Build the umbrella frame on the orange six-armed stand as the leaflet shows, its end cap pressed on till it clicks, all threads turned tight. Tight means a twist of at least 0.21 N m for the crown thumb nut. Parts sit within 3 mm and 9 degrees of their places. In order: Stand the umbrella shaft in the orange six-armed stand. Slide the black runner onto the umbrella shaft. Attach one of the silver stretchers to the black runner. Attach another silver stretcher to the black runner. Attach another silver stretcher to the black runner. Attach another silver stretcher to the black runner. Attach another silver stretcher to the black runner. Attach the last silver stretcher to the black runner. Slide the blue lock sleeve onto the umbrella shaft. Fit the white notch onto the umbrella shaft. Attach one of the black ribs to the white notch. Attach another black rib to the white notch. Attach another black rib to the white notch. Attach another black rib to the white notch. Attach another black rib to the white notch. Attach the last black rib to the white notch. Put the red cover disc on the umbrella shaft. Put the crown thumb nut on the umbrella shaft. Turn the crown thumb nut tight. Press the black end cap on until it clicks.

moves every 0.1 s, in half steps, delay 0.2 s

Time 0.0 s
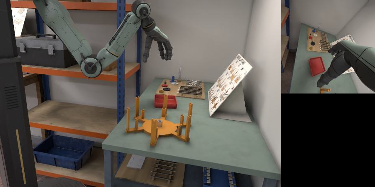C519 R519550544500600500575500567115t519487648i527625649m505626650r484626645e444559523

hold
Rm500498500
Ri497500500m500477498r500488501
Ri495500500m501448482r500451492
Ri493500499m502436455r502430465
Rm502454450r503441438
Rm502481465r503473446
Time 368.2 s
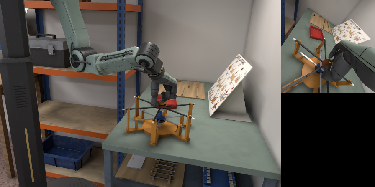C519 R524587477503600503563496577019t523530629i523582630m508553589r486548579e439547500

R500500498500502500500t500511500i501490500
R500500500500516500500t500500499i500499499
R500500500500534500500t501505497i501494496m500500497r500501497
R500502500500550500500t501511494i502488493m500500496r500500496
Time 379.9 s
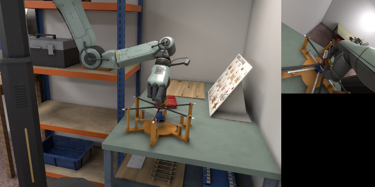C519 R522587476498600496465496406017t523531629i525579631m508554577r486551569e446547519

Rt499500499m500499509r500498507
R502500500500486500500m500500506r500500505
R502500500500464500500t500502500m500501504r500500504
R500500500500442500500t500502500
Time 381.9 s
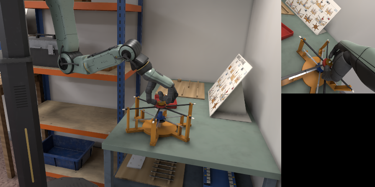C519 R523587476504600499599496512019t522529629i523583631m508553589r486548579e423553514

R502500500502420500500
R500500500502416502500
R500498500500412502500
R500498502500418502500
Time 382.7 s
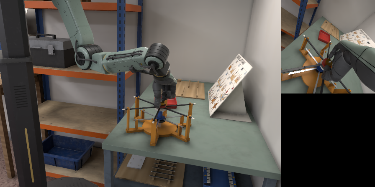C519 R524587477503600503536496593019t522529629i523583631m508553589r486548579e446543496

hold
hold
hold
hold
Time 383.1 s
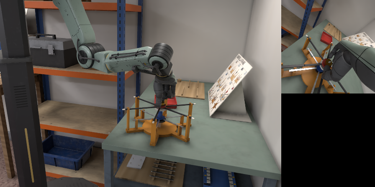C519 R523587477502600504532496595019t522529629i523583631m508553589r486548579e449542494

R500502500
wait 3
Rt500503500i501496500
Rt500506500i501493500
Rt500509500i501490500
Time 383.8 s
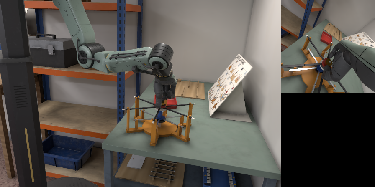C519 R523588477502600504532496595019t522530629i523583631m508553589r486548579e449542494

Ri500495500
Rt500499498i500498498
Rt501505496i502492495m500500497r500500497
Rt502511494i503486492m500499496r500500496
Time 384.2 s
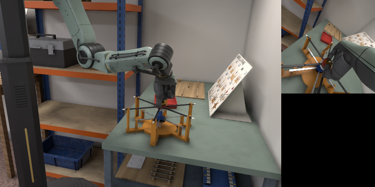C519 R523587477502600504532496595011t522535630i523577632m508553589r486548579e449542494

Rt501514494i502486493
R498498500500510500500t501515494i502484493m500500496r500500497
R498498500500526500500i503484493m500500496r500500497
R500498498500542500500m500500496r500500497
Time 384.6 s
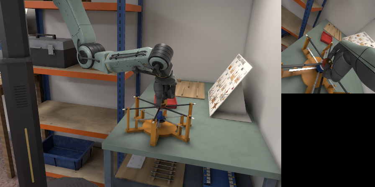C519 R524588477502600504533496594010t523535628i524576630m508552586r487548575e448542495

R500498498500558500500m500500496r500501497
R498500498498566500500m500500496r500501497
R498500500498566500500
R500500500500566500500m500501497r500501497
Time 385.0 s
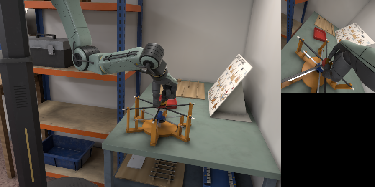C519 R524588476502600503560496580010t523535628i524576631m508552581r486549572e441546499

R500500498500568500500
R498500498498568500500
R498500500498566500500m500501499r500502499
R498500500498566500500
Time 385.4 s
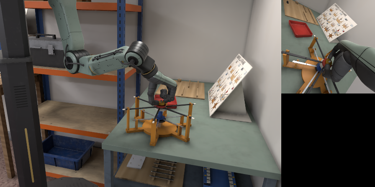C519 R524588476503600502594496534011t523535629i524576631m508553577r486550568e426552511

R498500498498564500500
R498500498498560500500
R498500500498558500500
R498500500498558500500
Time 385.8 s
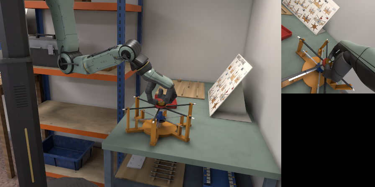C519 R523588476504600500599496490011t523535629i524576631m508554576r486552567e419554517

R498500500500560502500
R500500500500560502500
R500500500500560500500
R498500500500562500500
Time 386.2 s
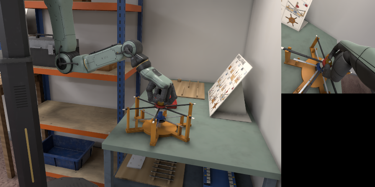C519 R523588476503600498585496447011t523535628i524576631m508554576r486552567e416554521

R498500498500564502500
R498500498500566502500
R498500500500566502500
R498500500502568502500
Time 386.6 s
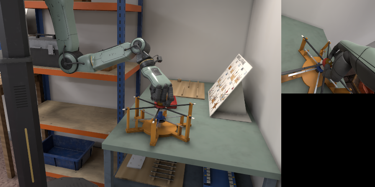C519 R523588476502600496545496411011t523535628i524576631m508554576r486552567e424553521

R498500500502568502500
R498500500500566502500
R498500500500560502500
R498500500502550502500
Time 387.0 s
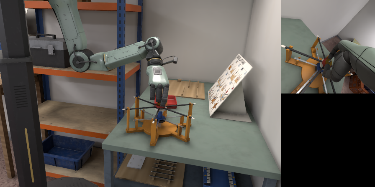C519 R522588476500600496502496400011t522535628i524576631m508554576r486552567e434551520

R498500500502532500500
hold
hold
R498498500500500500500
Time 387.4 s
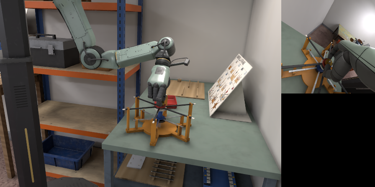C519 R522588476499600495465495407011t521535628i524576631m508554576r486552567e446547519

hold
hold
hold
hold
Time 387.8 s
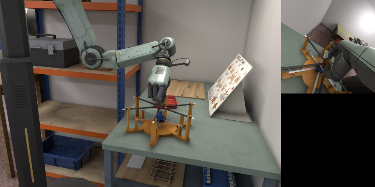C519 R522587476498600495465495407011t521535628i524576631m508554576r486552567e446547519

Rt502508497i501490496
Rt500501500i500499500
Rt500499500i500501500
hold
Rt500499499i500501499
Rt500499499
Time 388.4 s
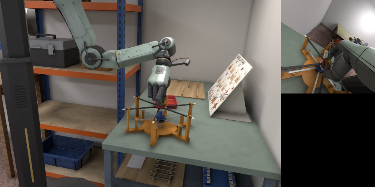C519 R522587476498600495464495407013t521534629i524577632m508554576r486552567e446547519

Rt500496500i500504500
Rt501495500i499506500m500499506r500498505
Rt501495500i499504500m500499507r500497508
Rt501499500m500500507r500497508
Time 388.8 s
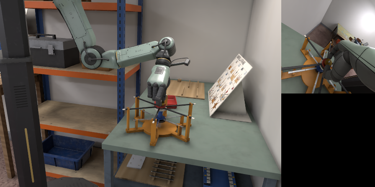C519 R522587476498600495465495407018t521530629i524580631m508554576r486552568e446547519

R500500500502490500500t501502500m500500507r500499506
R500502498502470502500m500499506r500499504
R498502498502446500500t500502500m500499505r500500503
R500500500500426498500
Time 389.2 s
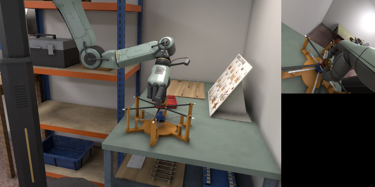C519 R522587476499600496468496406021t522528629i523583631m508553585r487549576e445548519

R500498500500418498500
R500498500500420498500
R500500498500426498500
R502500500500432498500
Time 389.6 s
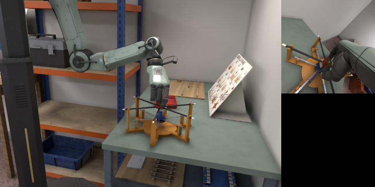C519 R522587476500600497526497403019t522530629i523583631m508552589r487549579e427553520

R502500500500434498500
R500500500500436498500
R500500500500440498500
R502498500500442498500
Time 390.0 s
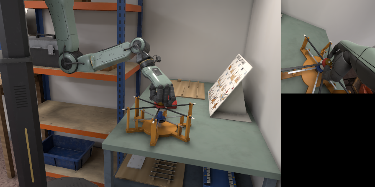C519 R523588475501600497566497425019t522530629i523583631m508552590r487549579e419554521

R502498500500442498500
R502500500502442498500
R502500500502442498500
R500500500502440500500
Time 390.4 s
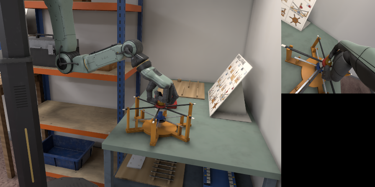C519 R523587476503600497593496463019t522530629i523583631m508552590r487549579e417554520

R500500500502436500500
R502500500502434500500
R502498500502438500500
R502498502502444500500
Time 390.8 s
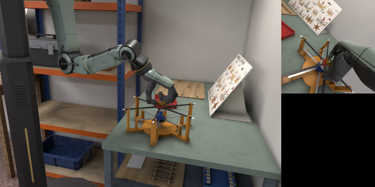C519 R523588476504600500599496515019t522530629i523583631m508552590r487549579e424553512

R500500502502460500500
hold
R500498500500496502500
R500498500
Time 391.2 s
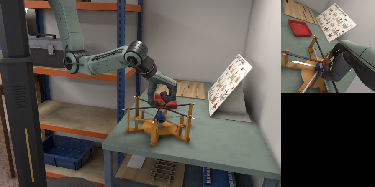C519 R524588476504600501588495548019t522530629i523583631m508552590r487549579e430551507

Ri500499500
Rt500503500i500496500
Rt500506500i501492500
Rt500509500i501490500
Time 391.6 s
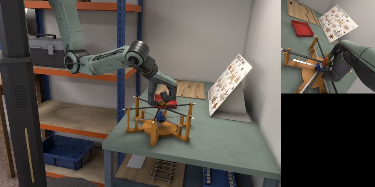C519 R524587476504600501587496550018t522530629i523582631m508552590r487549579e431550506

Rt500505500i501494500
Rt501500498i501497497m500500499
Rt501507495i502491494m500500497r500500497
Rt502513493i503486492m500500496
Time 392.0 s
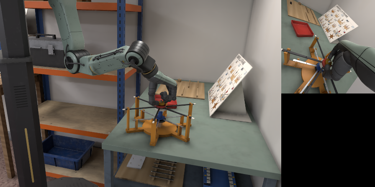C519 R524587476504600501587496550011t522534630i523577632m508552590r487549579e431550506

Rt501514494i502486493m500500496r500500496
R498500500500512500500t501515494i502484493m500500496r500500497
R498500500500528500500m500500496r500500497
R498500500500544500500t502515494i503483492m500500496r500500497
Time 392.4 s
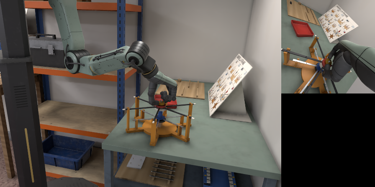C519 R524588476504600502587496548011t523534628i524576630m508552585r487549576e430551507

R498500500500560500500m500500496r500501497
R500500498498566500500
R500502498498566500500m500500496r500501497
R498502498498564500500
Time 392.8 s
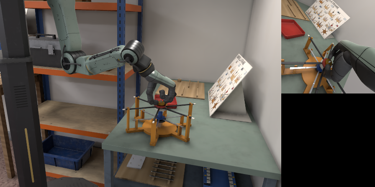C519 R523587476504600501599496513011t520535629i523576631m508552580r487549572e422553515

R498502498500560500500m500501498r500501497
R498502496500560500500
R498502496498560500500
R498502496498560502500
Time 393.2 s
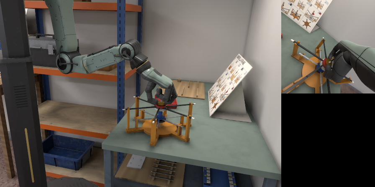C519 R523587476504600499596496473011t519535629i523577631m508553577r486550569e417554519

R498502496500562502500t507516493m500501499r500501499
R496502496500562500500
R498502498500556500500
R500502500500548502500
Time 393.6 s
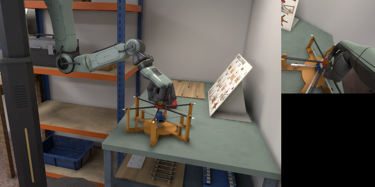C519 R523587476503600497574496433012t518534629i523576631m508554576r486551568e417554521

R504500504500530502500
R506500504500512502500t508515493i503486493
hold
R506500504
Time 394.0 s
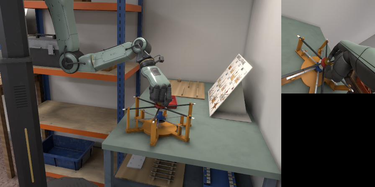C519 R522587475502600496547496412010t517535629i524574630m508554575r486552567e421554521

hold
R508500504500490500500
R508500504500476500500
R508500504500462502500
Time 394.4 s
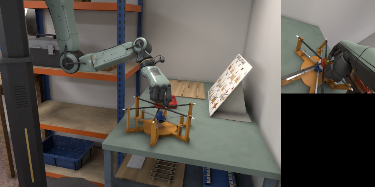C519 R522587475502600496548496412010t518535629i525574630m508554575r486552567e421554521

R510500504500452502500
R510500506500452500500
R508500508502460500500
R506500506502474500500
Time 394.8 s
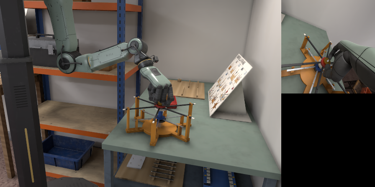C519 R522587474502600496568496427010t522535629i524574630m508554575r486552567e418554521

hold
hold
hold
hold
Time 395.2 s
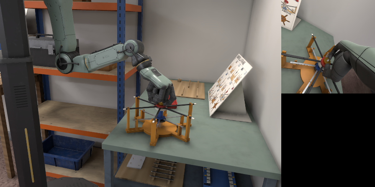C519 R522588475503600497581496442010t523536628i524574630m508554575r486552567e416554521

hold
R500500502500500500500
hold
hold
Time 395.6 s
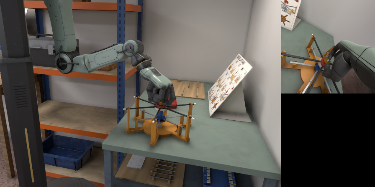C519 R522588475503600497581496442010t523536628i524574630m508554575r486552567e416554521

hold
R500500500500500500500
hold
hold
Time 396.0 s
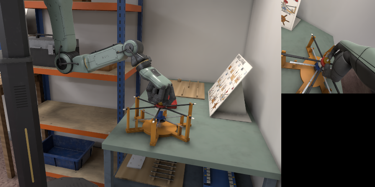C519 R522588474504600497581495441010t524536628i525574630m508554575r486552567e416554521

hold
hold
R500500500
hold
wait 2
